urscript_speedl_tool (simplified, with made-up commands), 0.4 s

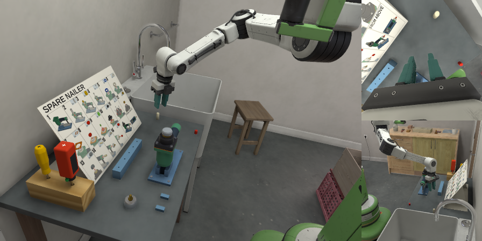R -37 500 943, -7 99 9, 77 -1 64, 30. Base. Camera 657, 6 52 85, 99 -11 0

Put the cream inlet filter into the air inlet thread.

speedl(in_tool([0.171, 0.111, 0.111, 0.00, 0.09, 0.13]), a=5)
rq_move(173)
set_base([0.000, 0.000, 0.000])
